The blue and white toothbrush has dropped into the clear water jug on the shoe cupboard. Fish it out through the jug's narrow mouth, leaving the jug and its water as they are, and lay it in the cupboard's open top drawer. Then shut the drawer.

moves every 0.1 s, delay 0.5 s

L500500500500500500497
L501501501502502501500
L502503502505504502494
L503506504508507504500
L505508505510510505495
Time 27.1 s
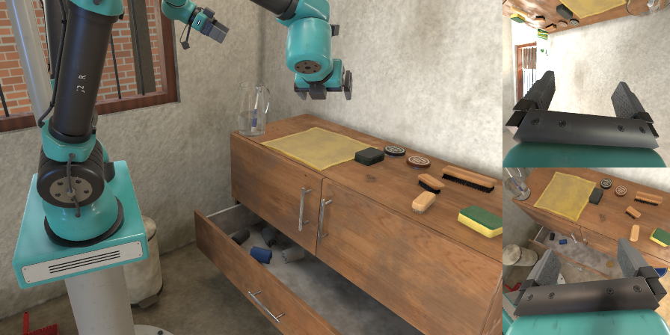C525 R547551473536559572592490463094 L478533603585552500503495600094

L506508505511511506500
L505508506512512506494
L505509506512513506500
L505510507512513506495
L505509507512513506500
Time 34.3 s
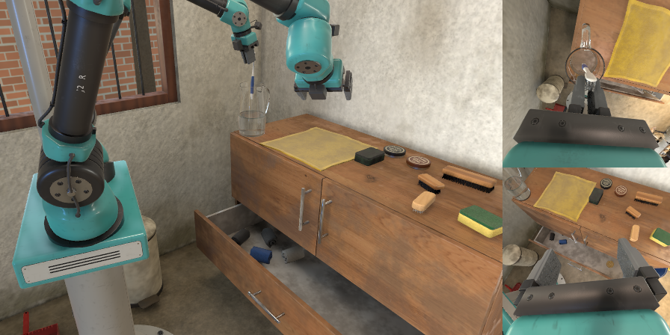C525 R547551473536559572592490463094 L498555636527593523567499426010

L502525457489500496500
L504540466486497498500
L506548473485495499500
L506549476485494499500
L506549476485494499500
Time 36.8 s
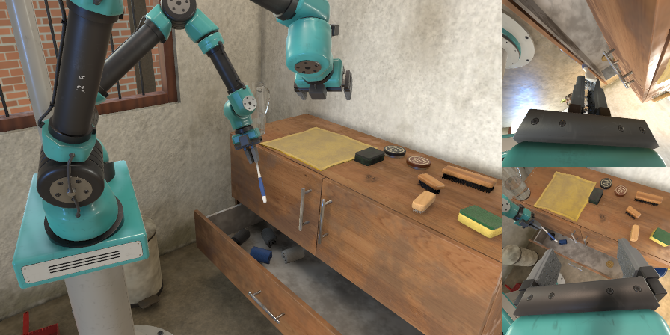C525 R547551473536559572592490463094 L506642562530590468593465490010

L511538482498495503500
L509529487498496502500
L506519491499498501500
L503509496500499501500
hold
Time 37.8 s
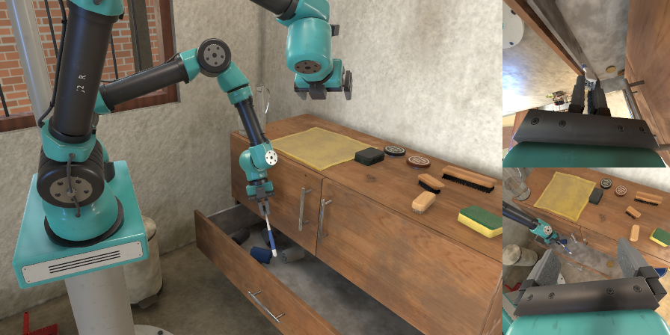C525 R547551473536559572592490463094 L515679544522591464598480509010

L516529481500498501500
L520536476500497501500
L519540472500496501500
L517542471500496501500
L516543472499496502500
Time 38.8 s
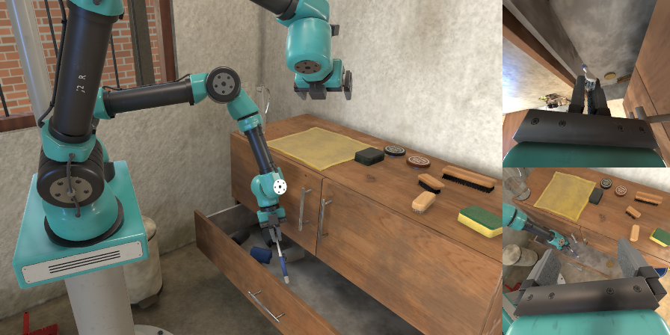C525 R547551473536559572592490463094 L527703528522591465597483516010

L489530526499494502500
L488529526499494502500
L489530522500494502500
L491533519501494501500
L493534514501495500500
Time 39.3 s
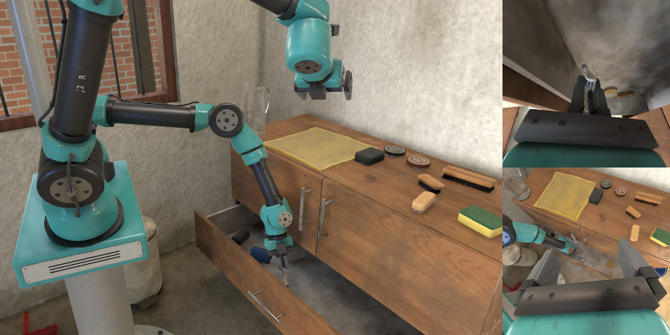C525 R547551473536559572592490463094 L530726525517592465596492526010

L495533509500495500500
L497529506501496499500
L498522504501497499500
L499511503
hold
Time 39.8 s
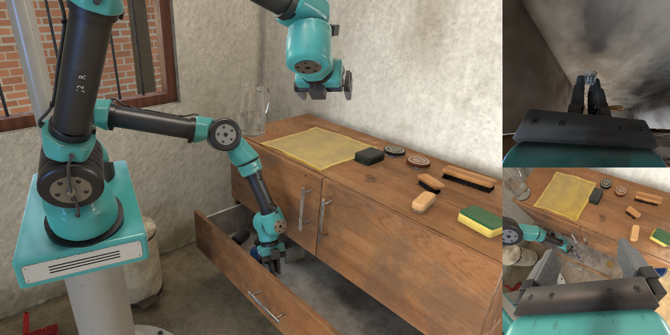C525 R547551473536559572592490463094 L524743537519592465593495537010

hold
hold
L500500500500500500516
hold
hold
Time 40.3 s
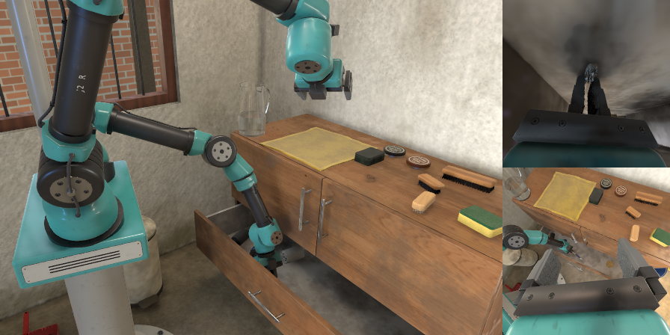C525 R547551473536559572592490463094 L523754540522592467591494542010

hold
L500498499
L500488499500501501500
L500476500500502501500
L500464500500503501500
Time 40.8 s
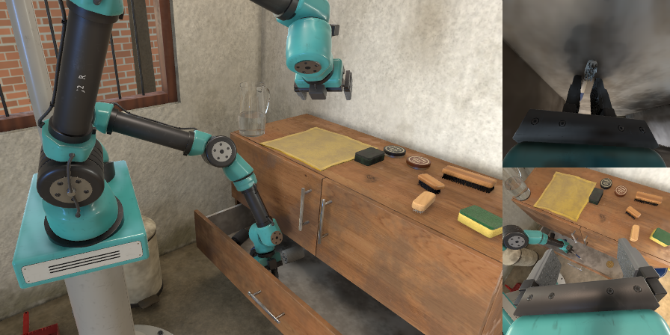C525 R547551473536559572592490463094 L523754540522592467591494542025

L499456499500504500500
L499450497502504498500
L497449494504503495494
L494450490506503492500
L490454487507503491492
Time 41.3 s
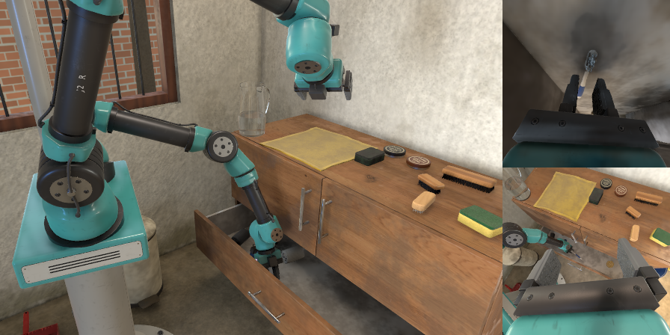C525 R547551473536559572592490463094 L523747539520592466591495540025

L489465486507503492500
L489477488507502493500
L489483490507502495500
L488484488508502495496
L484486483511503493500
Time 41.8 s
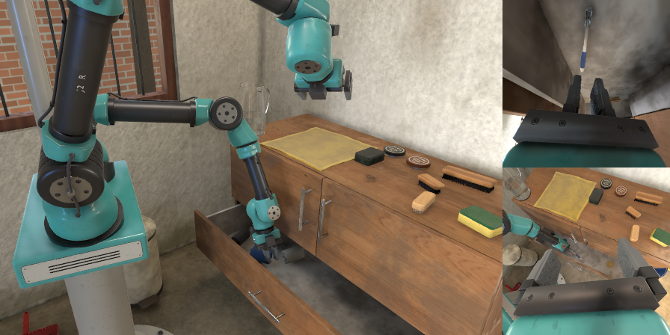C525 R547551473536559572592490463094 L521720536527592472593483533015

L478489479514504492494
L476495479515504492500
L477502480516503492500
L480509482516503492500
L483516484516504492500
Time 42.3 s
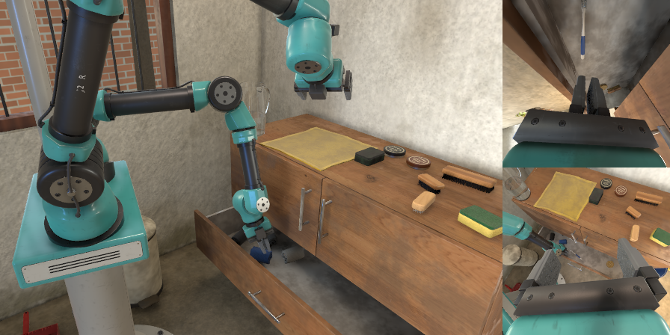C525 R547551473536559572592490463094 L514708529538591484591467526007

L487523488516504492500
L491528491516504492500
L496531495514503493500
L500532498511503494500
L502527500506502496500
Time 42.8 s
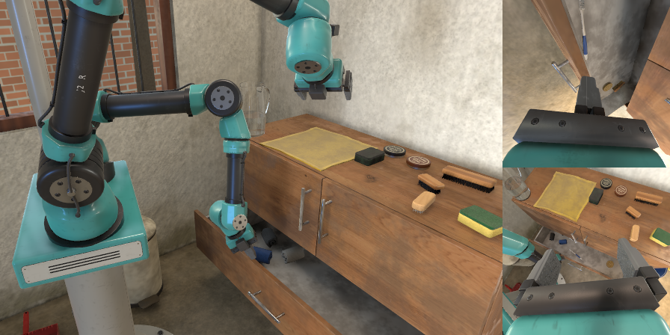C525 R547551473536560572592490463094 L502708518551586507585448507000

L503519502
L503509502
L501502501500500500500
hold
L500500500
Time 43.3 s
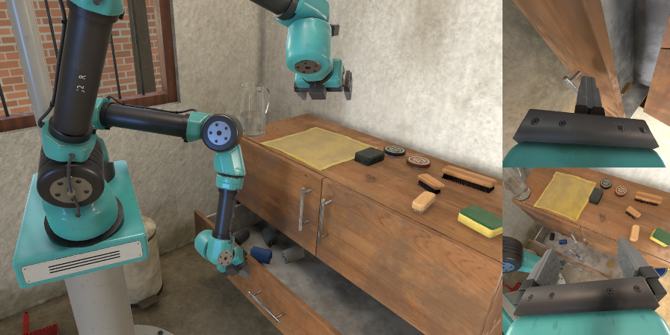C525 R547551473536559572592490463094 L500724515563574524578438487000

hold
L504500503
L507500505
L508500506
L509500507
L514500511
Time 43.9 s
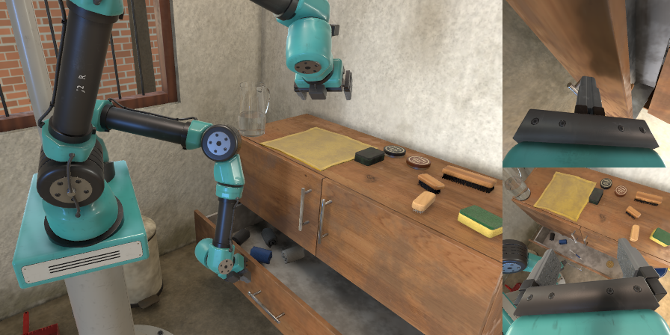C525 R547551473536559572592490463094 L500728515563573524577438486000

L524500518
L533500524
R500500500 L538500527
L541500530
L543500532
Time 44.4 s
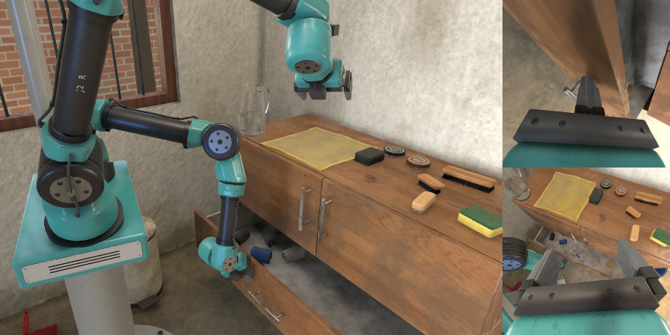C525 R547551472536559572592490463094 L503728518563574524577438486000

L543500532
L542500531
L537500528
L532500524
L524500518
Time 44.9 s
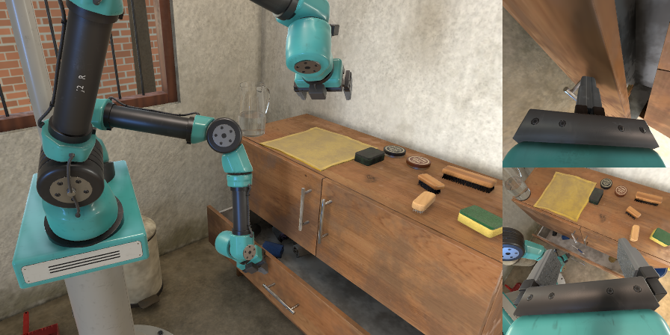C525 R547551473536559572592490463094 L520728530563574524578438486000

L518500513
L513500510
L512500509
L511500509
L510500508
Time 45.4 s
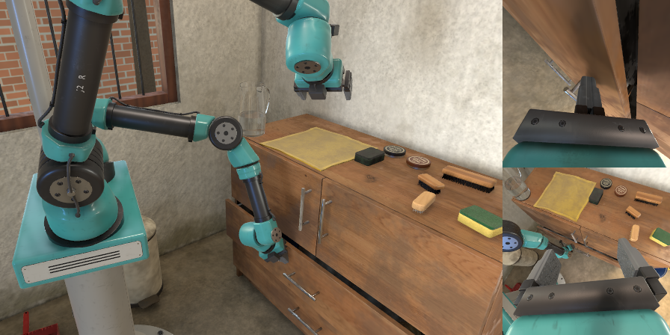C525 R547551472536559572592490463094 L538728544563574524577438486000

L508500506
hold
hold
L497498498501499499514
L486494490501499500540
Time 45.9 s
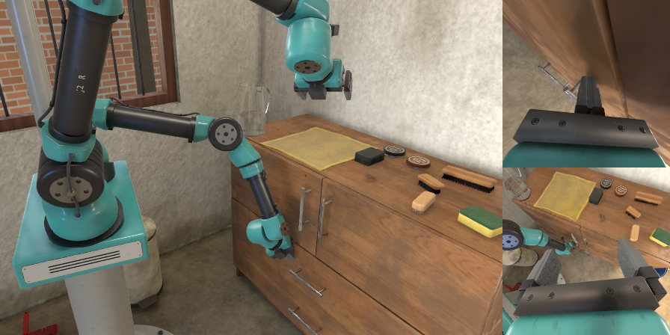C525 R547551472536559572592490463094 L543728547563574524577438486000

R500500500 L472488479500500501540
L467479474500500500540
R500500500 L468474475500500500540
L472471479500500500540
L479476484500500500540
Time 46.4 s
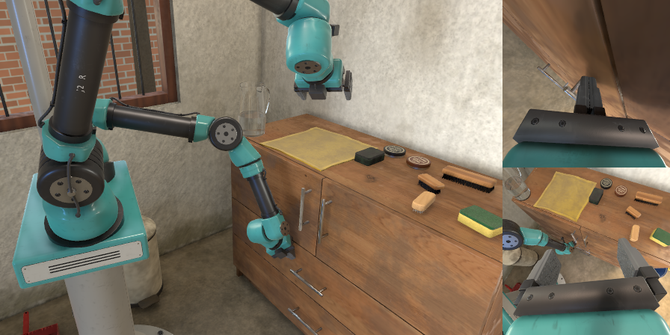C525 R547551473536559572592490463094 L540726545563574525577438487009

L486485489500500499540
L492492494500500499540
hold
hold
hold
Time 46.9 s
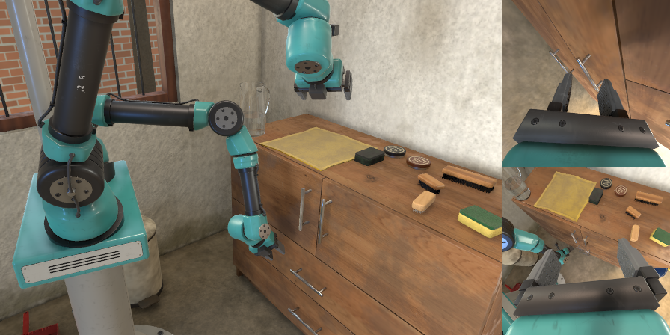C525 R547551473536559572592490463094 L525713533563574524577438487054

hold
hold
hold
hold
hold
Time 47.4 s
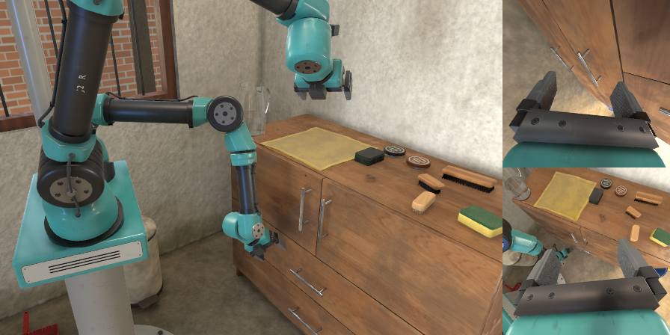C525 R547551473536559572592490463094 L523711532564573524577438487094

hold
hold
hold
hold
hold
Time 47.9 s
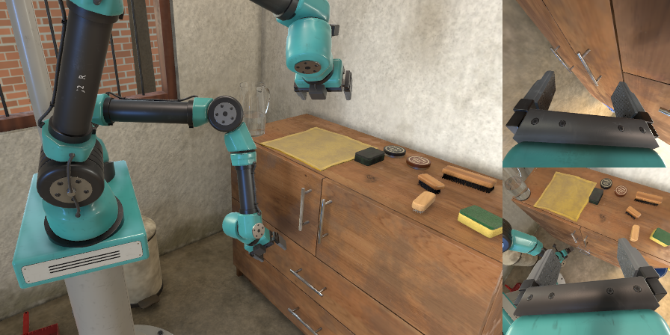C525 R547551473536559572592490463094 L523711532564573524577438487094

hold
hold
hold
hold
hold
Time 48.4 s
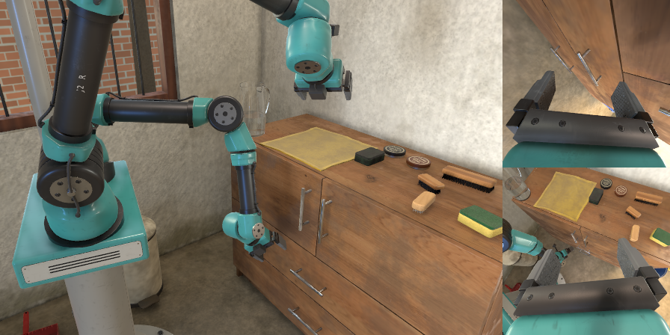C525 R547551473536559572592490463094 L523711532564573524577438487094

done
